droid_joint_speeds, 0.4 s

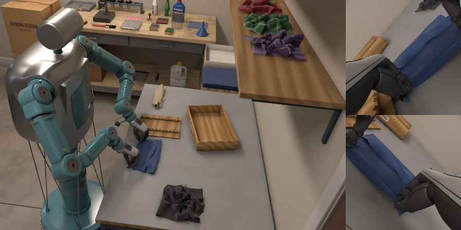R joints 38 33 -79 113 2 -77 77, 390 -90 816, 1 1 -100, 100 8 1, 0, tips 14 35 126, 20 49 125, 4 50 126. L joints 50 34 -92 112 7 -75 87, 399 94 816, 1 0 -100, -100 7 -1, 0, tips 15 -37 125, 21 -48 125, 5 -49 126. Torso joints 366. Base. Camera 673 -1177 1960, -7 80 -59, 99 13 6

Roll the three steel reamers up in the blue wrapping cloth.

[0.03, 0.03, 0.03, 0.12, 0.06, -0.10, -0.04, 0.99, 0.000, 0.000, 0.000, 0.000, 0.000, 0.000, 0.000, 0.000, 0.000, 0.08, 0.03, -0.01, 0.09, 0.10, -0.05, -0.01, 1.00, 0.000, 0.000, 0.000, 0.001, 0.002, -0.001, 0.000, 0.000, 0.000, -0.001, 0.000, 0.000, 0.000]
